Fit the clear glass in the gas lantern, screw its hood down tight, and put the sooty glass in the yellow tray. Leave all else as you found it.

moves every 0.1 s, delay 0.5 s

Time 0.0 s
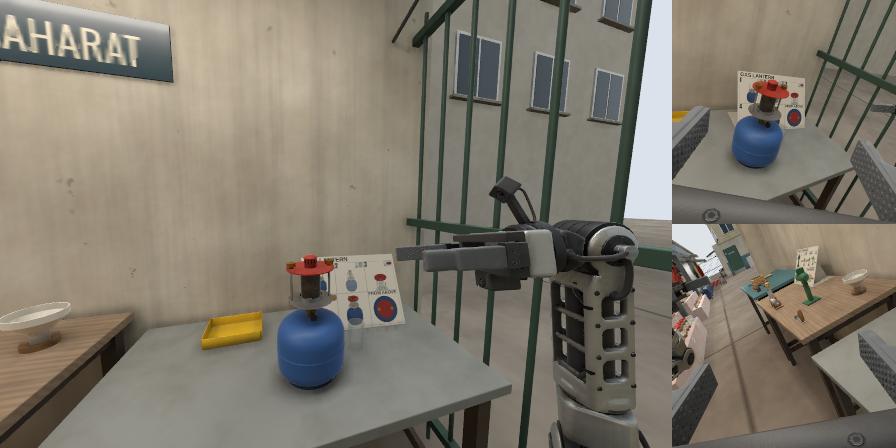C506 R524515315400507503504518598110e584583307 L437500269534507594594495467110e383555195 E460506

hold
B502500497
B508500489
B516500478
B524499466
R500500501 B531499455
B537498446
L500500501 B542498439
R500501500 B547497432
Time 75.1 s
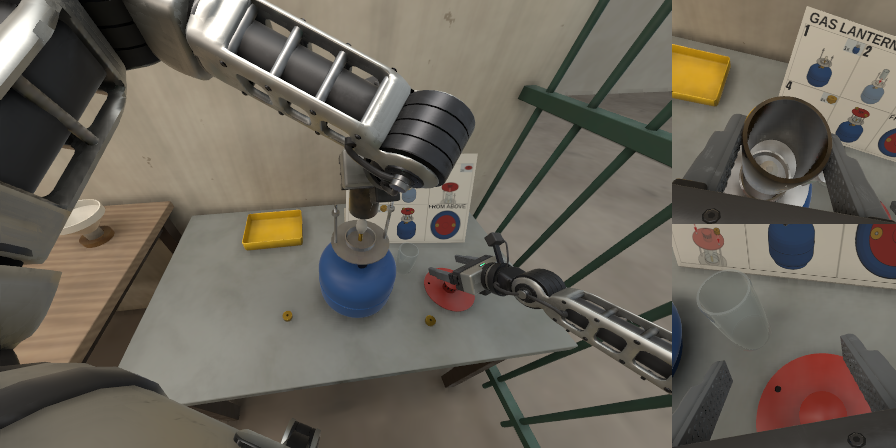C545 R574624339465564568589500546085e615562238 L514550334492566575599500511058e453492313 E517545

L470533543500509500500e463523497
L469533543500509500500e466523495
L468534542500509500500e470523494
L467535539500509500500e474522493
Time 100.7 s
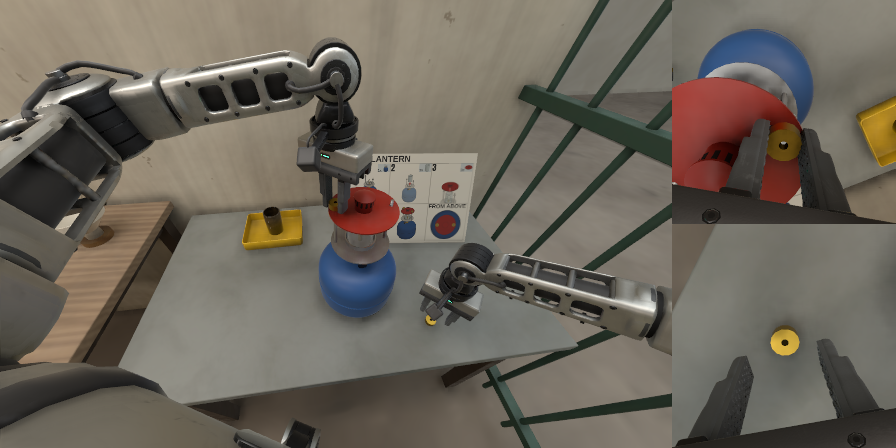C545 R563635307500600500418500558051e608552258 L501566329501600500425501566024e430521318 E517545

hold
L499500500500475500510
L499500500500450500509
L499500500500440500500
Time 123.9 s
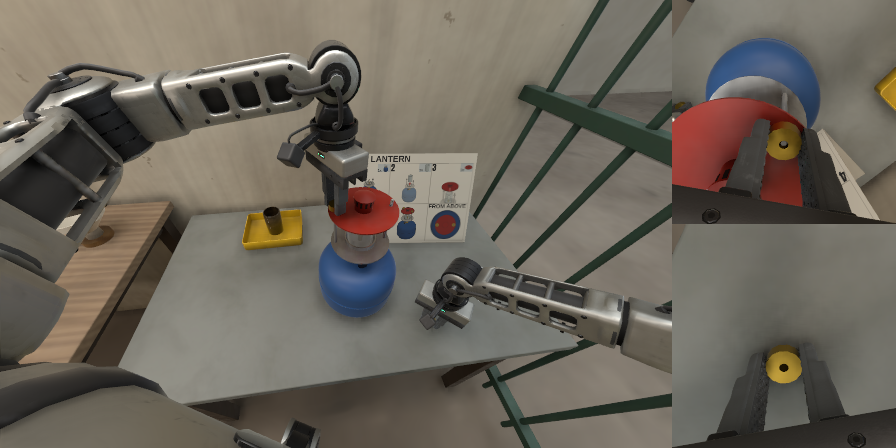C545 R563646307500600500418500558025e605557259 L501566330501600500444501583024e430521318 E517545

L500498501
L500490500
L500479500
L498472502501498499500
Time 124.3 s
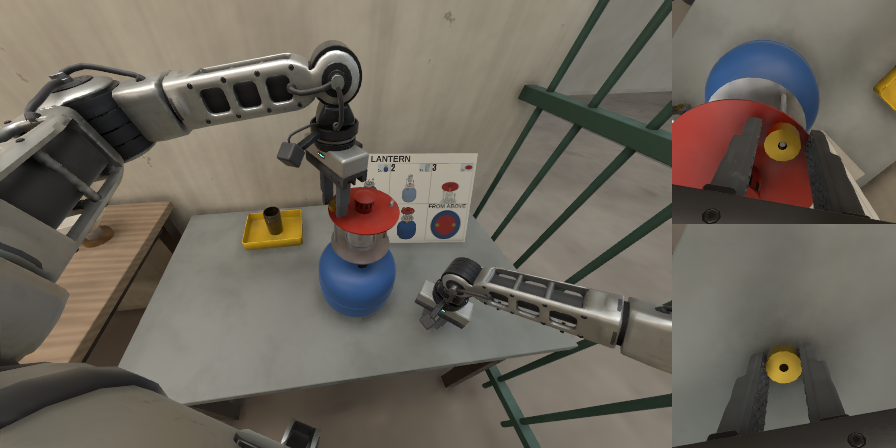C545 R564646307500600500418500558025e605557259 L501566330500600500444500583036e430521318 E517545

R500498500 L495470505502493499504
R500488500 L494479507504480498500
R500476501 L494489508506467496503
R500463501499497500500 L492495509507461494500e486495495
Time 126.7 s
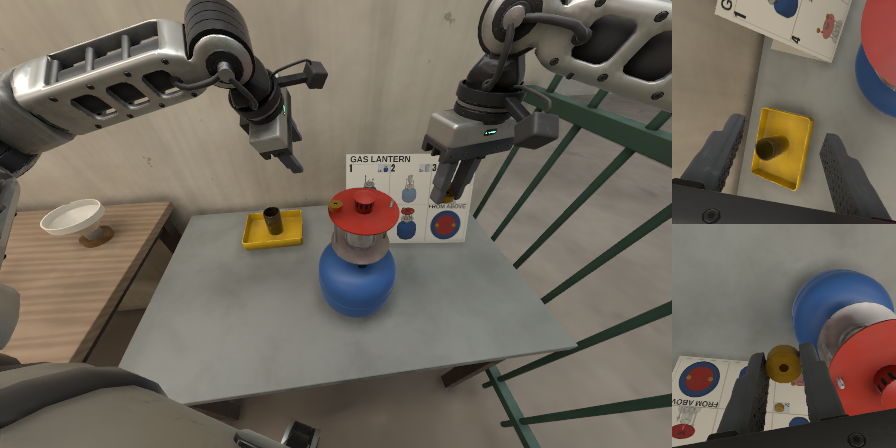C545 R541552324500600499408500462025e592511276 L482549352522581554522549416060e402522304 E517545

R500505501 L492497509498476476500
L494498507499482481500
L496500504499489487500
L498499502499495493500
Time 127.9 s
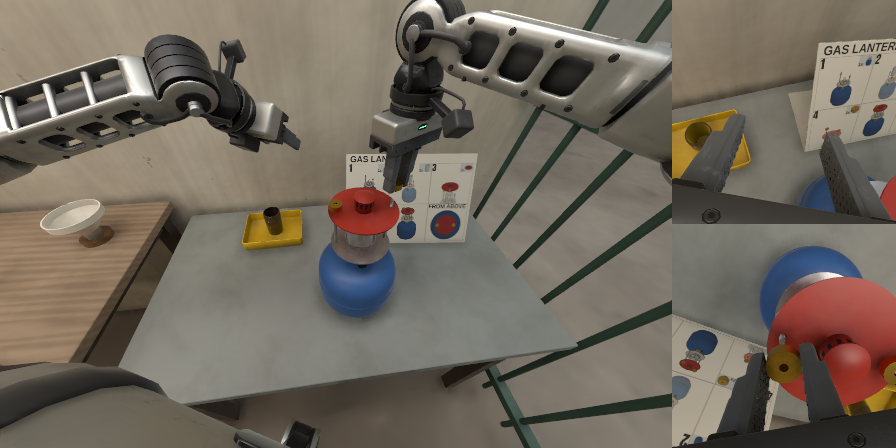C545 R529556333500600500418500442025e579513283 L474547360528566570593500462060e393526296 E517545

R500509500
R500508500
R500507500500504500504
R500505500500524500500
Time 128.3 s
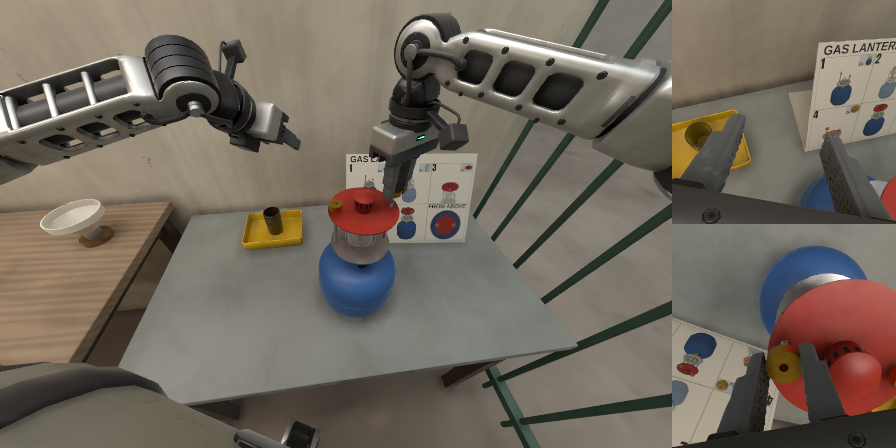C545 R529561333500600500418500442025e580516283 L474547360528566570593500462060e393526296 E517545

R500502500500547500500
R500500500500558500500
R500500500500560500500
R500500500500560500500
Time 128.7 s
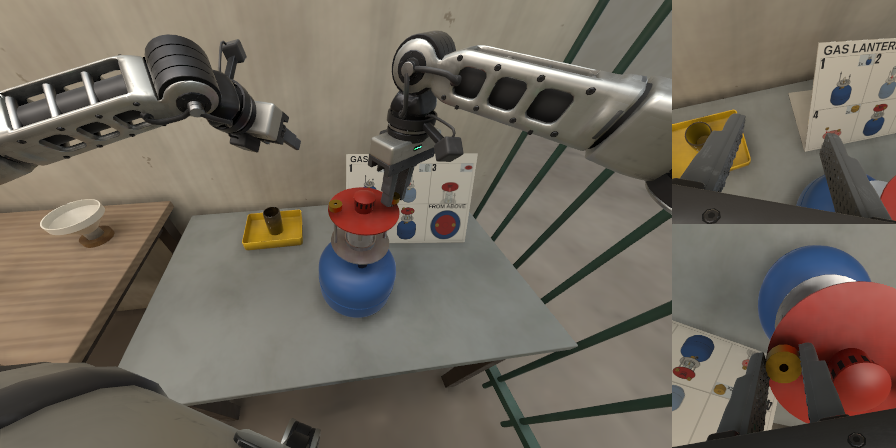C545 R529564333500600500418500443025e580517283 L474547360528566570593500462060e393526296 E517545

R500500500500560500500
R500500499500560500500
R500500500500560500500
R500500500500560500500
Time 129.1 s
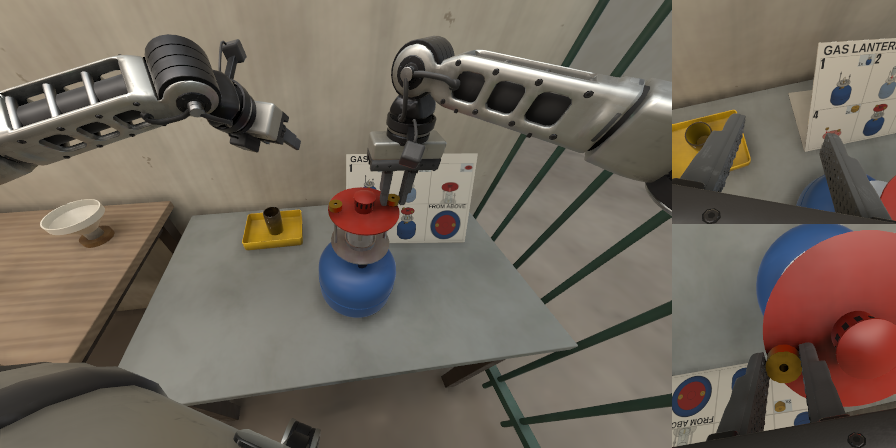C545 R529565333500600500400500507025e580517283 L474547360528566570593500462060e393526296 E517545

R500500500500560500500
R500500500500560500500
R500500500500560500500
R500500500500560500500e500494499
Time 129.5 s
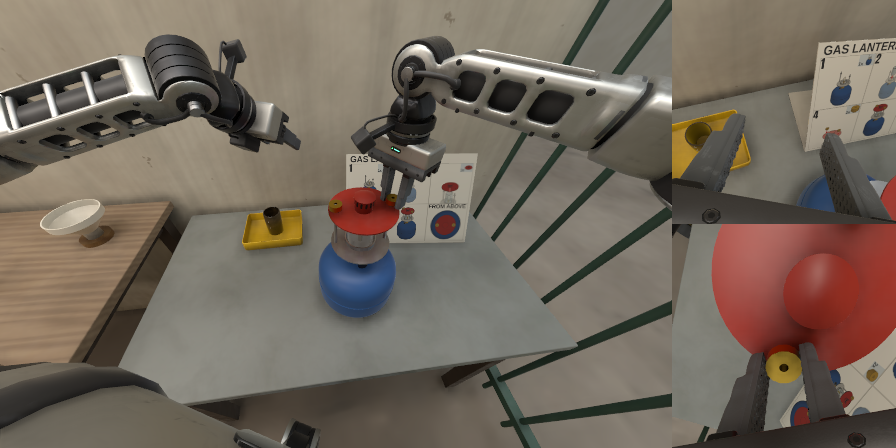C545 R529565333500600500443500582025e580517283 L474547360528566570593500462060e393526296 E517545

R500500500500560500500
R500500500500560500500
R500500500500561500500
R500500500500561500500
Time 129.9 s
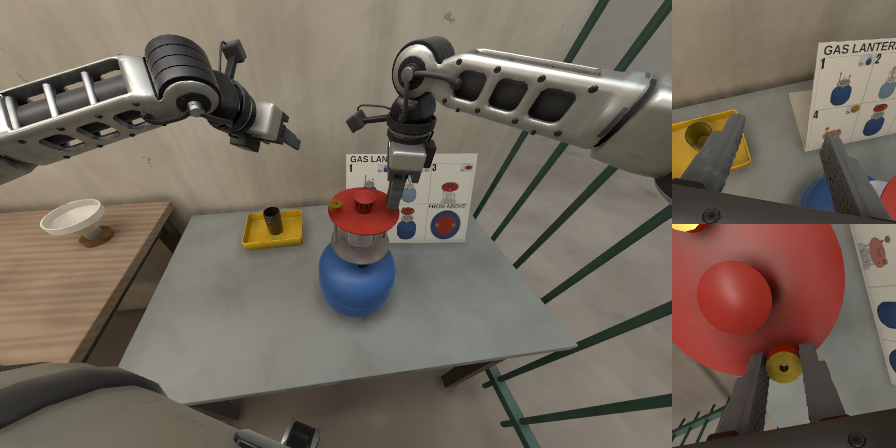C545 R529565333500600500538500593025e581516283 L474547360528566570593500462060e393526296 E517545

R500500500500560500500
R500500500500560500500
R500500500500560500500
R500500500500560500500
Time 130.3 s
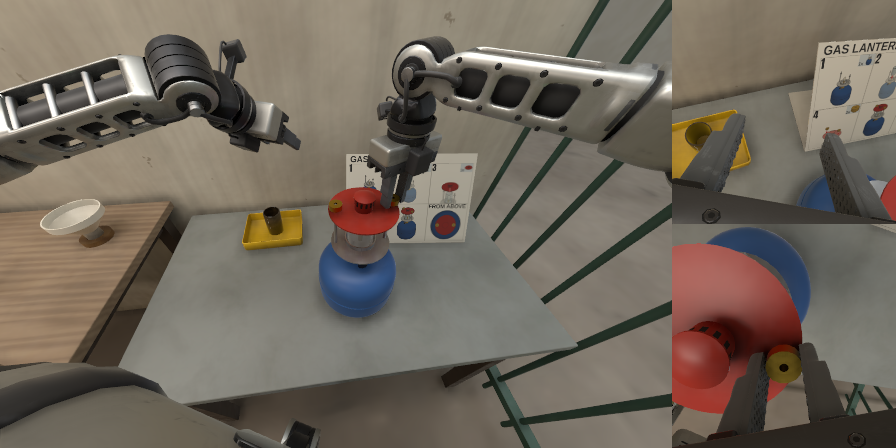C545 R529565333500600500592500539025e580514282 L474547360528566570593500462060e393526296 E517545

R500500500500560500500
R500500500500560500500e498492499
R500500500500560500500
R500500500500561500500
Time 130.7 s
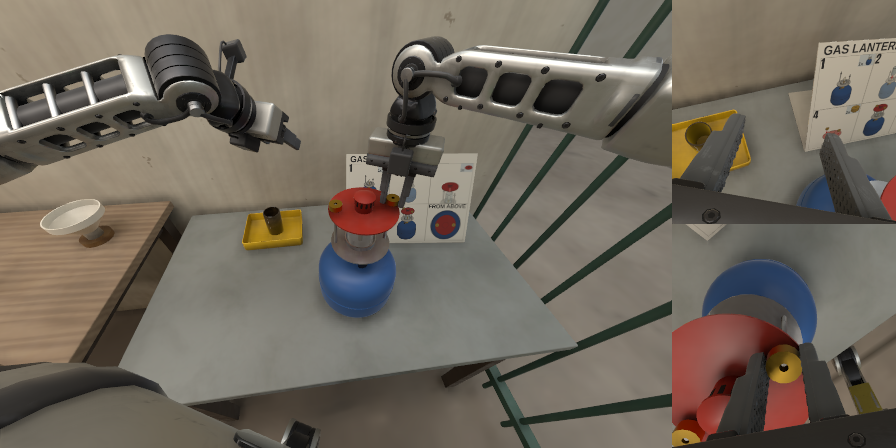C545 R529565333500600500583500444025e580512282 L474547360528566570593500462060e393526296 E517545

R500500500500557500500
R500500500500535500500
R500500500500513500500
hold
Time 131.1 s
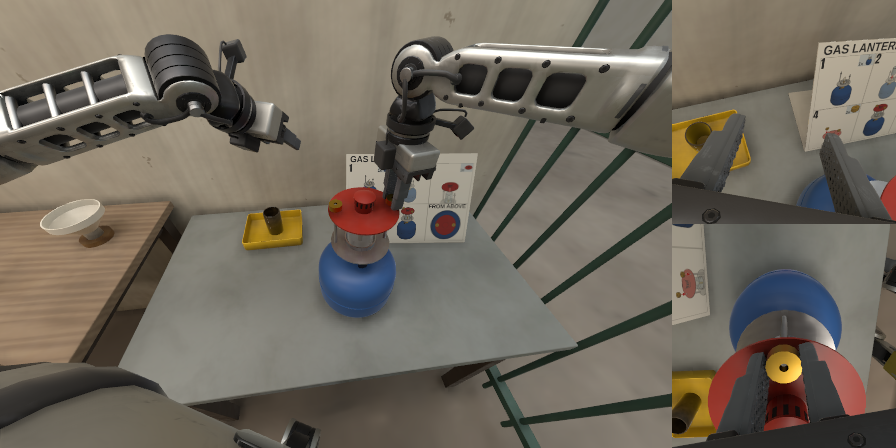C545 R529565333500600500519500402025e580510282 L474547360528566570593500462060e393526296 E517545

hold
R500500500500475500510
R500500500500451500507
R500500500500441500500
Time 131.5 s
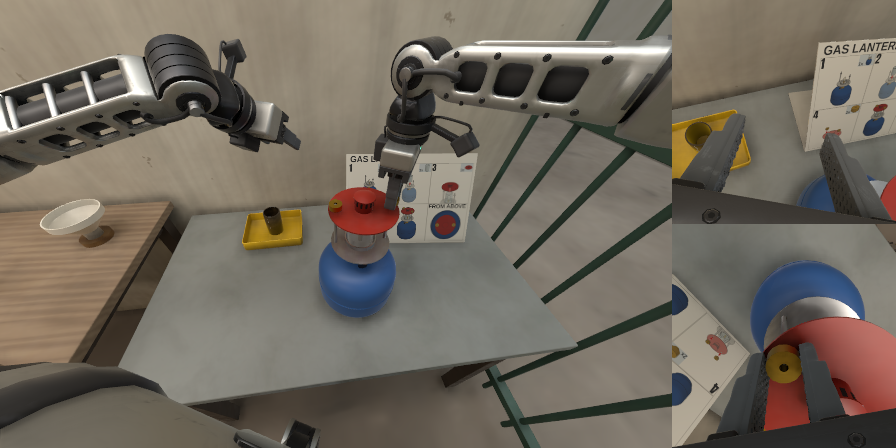C545 R529565333500600500456500410025e579507281 L474547360528566570593500462060e393526296 E517545

R501500500500440500500
R500500500500439500500
R500500500500440500500
R500500500500440500500
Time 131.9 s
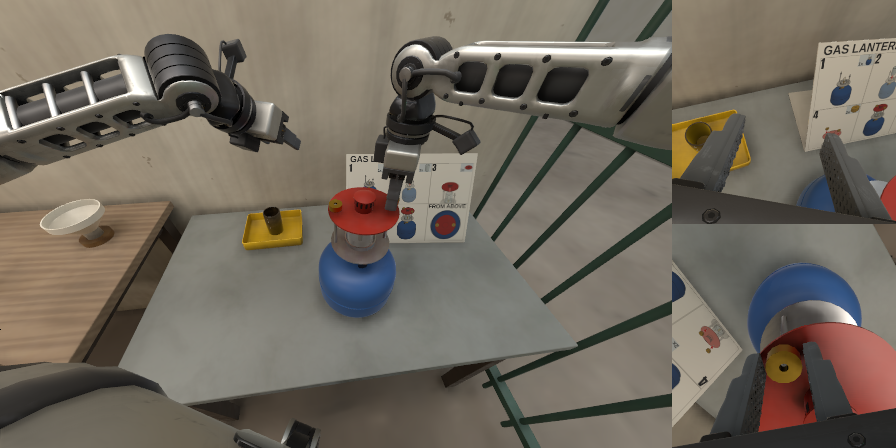C545 R529565333500600500489500401032e579509282 L474547360528566570593500462060e393526296 E517545

R500500500500440500500
R500500500500440500500
R500500500500440500500
R500500500500439500500
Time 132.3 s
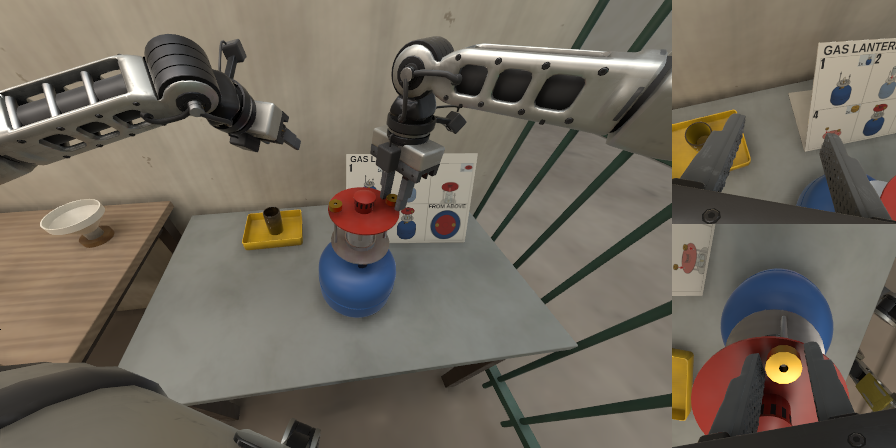C545 R529565333500600500570500429032e580511282 L474547360528566570593500462060e393526296 E517545

R500500500500439500500
R500500500500440501500
R500500500500440501500
R500500500500440500500
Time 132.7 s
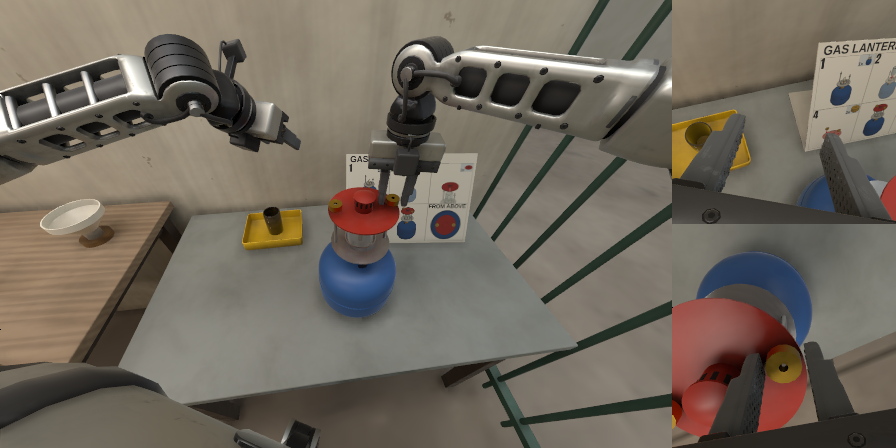C545 R529565333500600500600500510032e580513282 L474547360528566570593500462060e393526296 E517545

R500500500500440500500
R499500500500440500500
R500500500500440500500
R500500500500439500500
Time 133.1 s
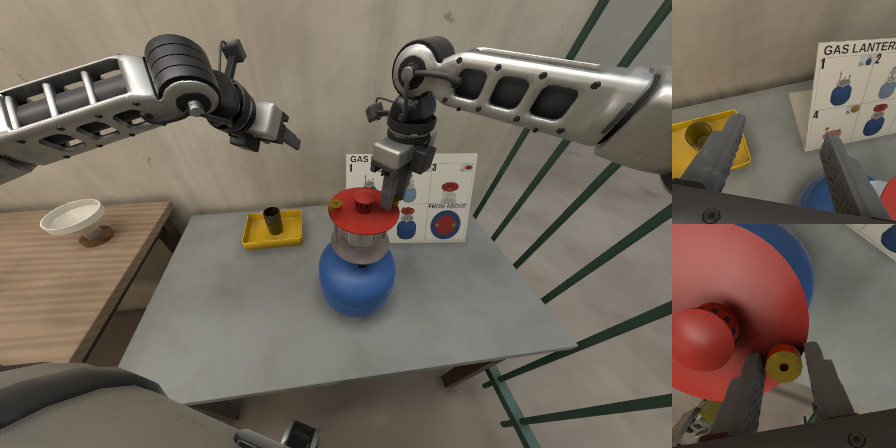C545 R529565333499600500554500584032e581515283 L474547360528566570593500462060e393526296 E517545

R500500500500439500500
R500500500500440500500
R500500500500440500500
R500500500500440500500
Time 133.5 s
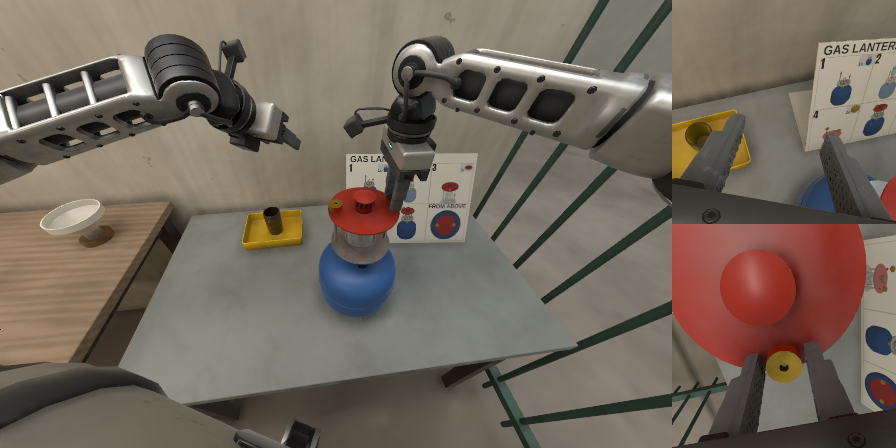C545 R529565333500600500480500598032e580516283 L474547360528566570593500462060e393526296 E517545

R500500500500448500489
R500500500500489500500
R500501500500534500500
R500501500500556500500
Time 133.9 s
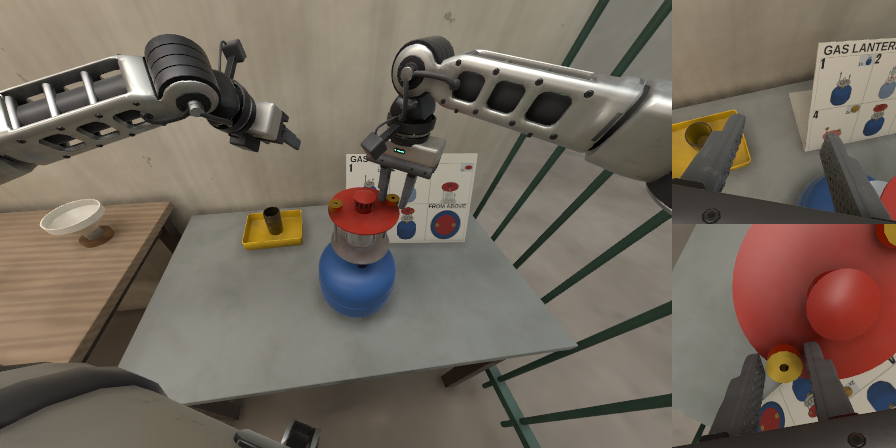C545 R529565333500600500411500546032e580517283 L474547360528566570593500462060e393526296 E517545

R500501500500560500496e499494500
R500501500500560500500
R500501500500561500500
R500501500500561500500
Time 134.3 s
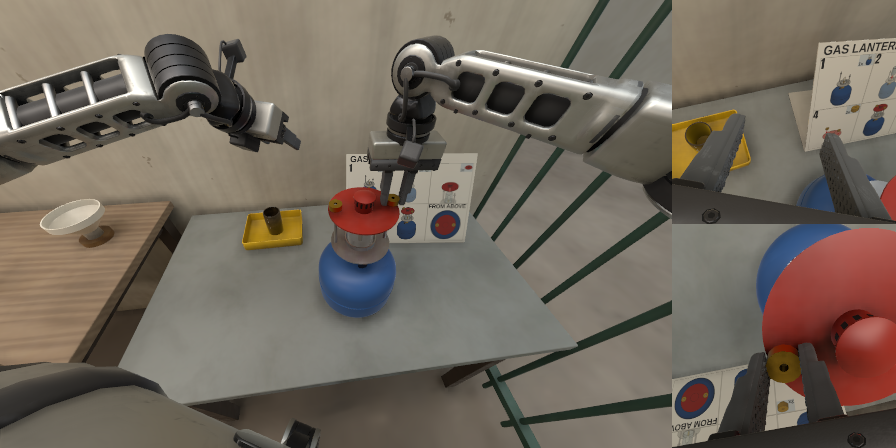C545 R529565333500600500401500517024e580518283 L474547360528566570593500462060e393526296 E517545

R500501500500560500500
R500501500500560500500
R500501500500560500500
R500501500500560500500
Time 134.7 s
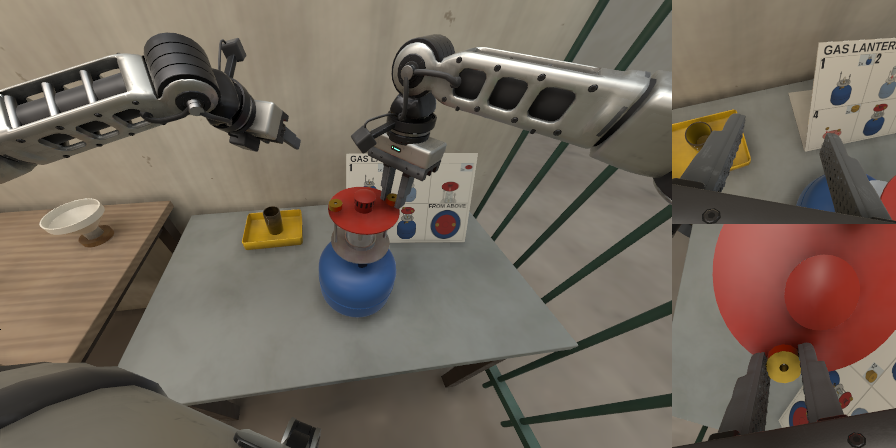C545 R529565333500600500442500581024e580516283 L474547360528566570593500462060e393526296 E517545

R500501500500560500500
R500501500500561500500
R500501500500561500500
R500501500500560500500
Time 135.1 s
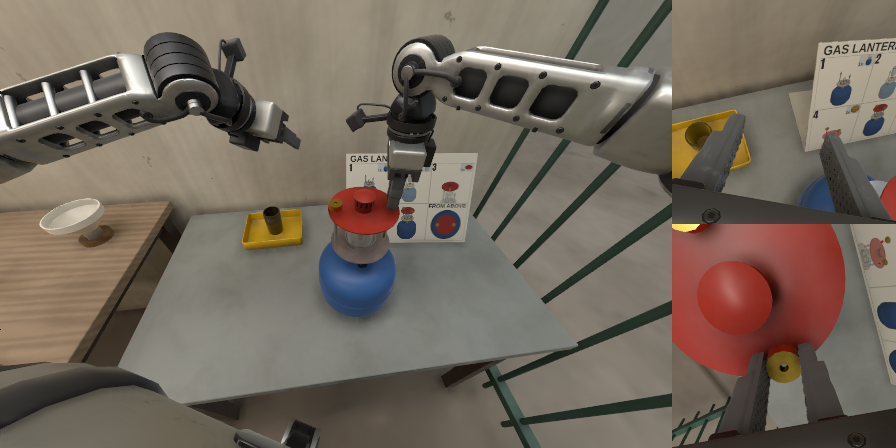C545 R529565333500600500527500596024e580515283 L474547360528566570593500462060e393526296 E517545

R500501500500560500500
R500501500500560500500
R500501500500560500500
R500501500500560500500
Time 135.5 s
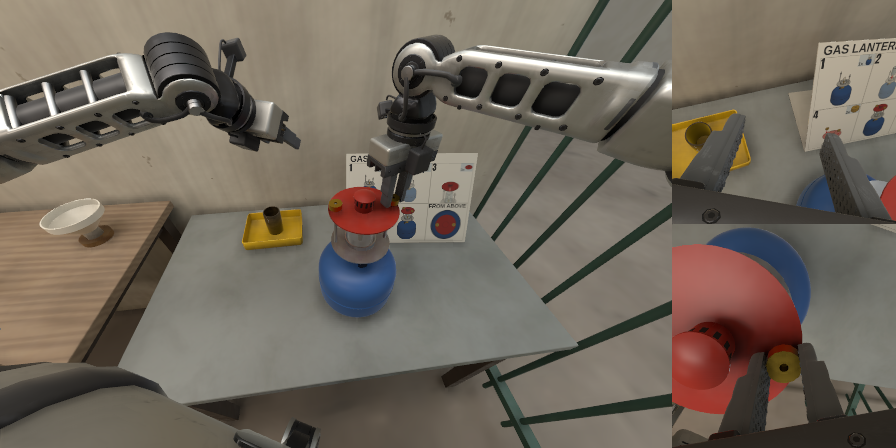C545 R529565333500600500596500528024e580513282 L474547360528566570593500462060e393526296 E517545

R500501500500561500500
R500501500500561500500e499492499
R500501500500560500500
R500501500500560500500
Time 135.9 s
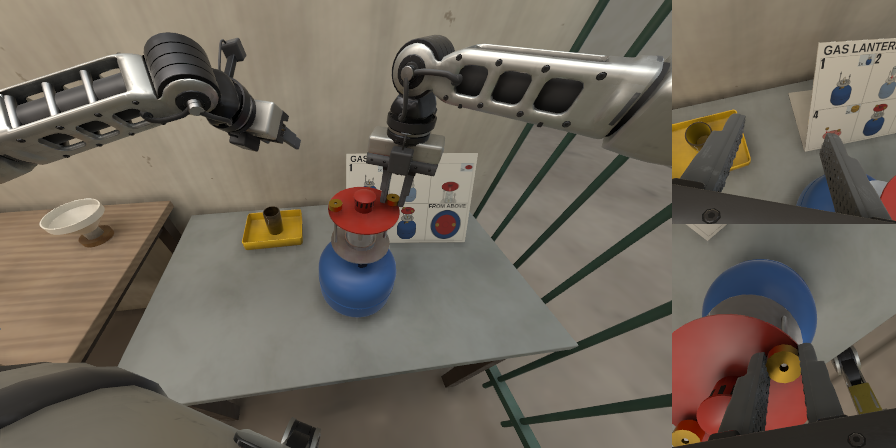C545 R529565333500600500588500453024e580512282 L474547360528566570593500462060e393526296 E517545

R500501500500556500500
R500501500500536500500
hold
R500501500500502500500
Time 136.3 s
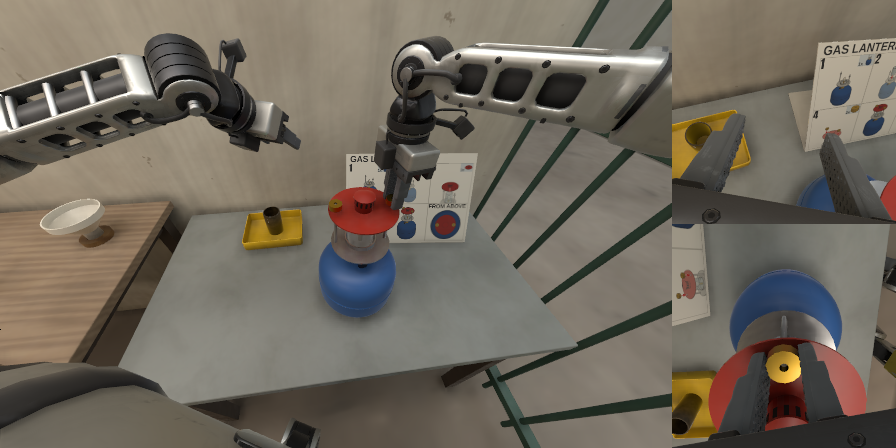C545 R529566333500600500519500402024e580510282 L474547360528566570593500462060e393527296 E517545

hold
R500501500500496500510
R500501500500475500508
R500500500500452500500
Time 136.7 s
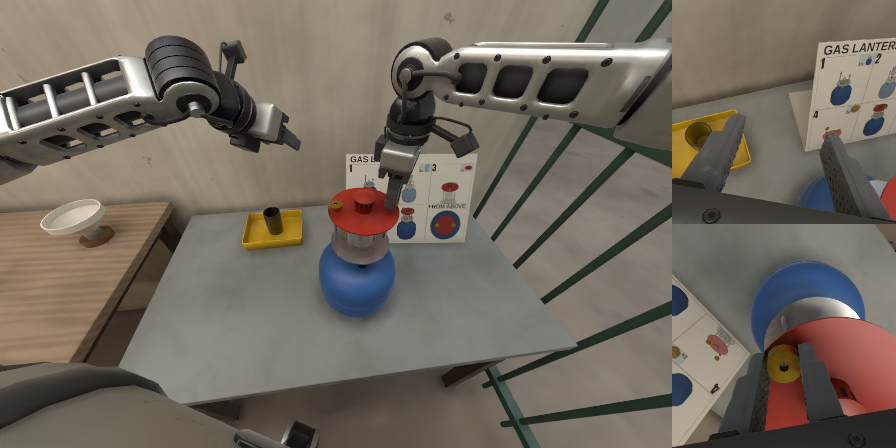C545 R529566333500600500455500411024e579508282 L474547360528566570593500462060e393526296 E517545

R500499500500442500500
R500499500500440500500
R500500500500440500500
R500500501500440500500
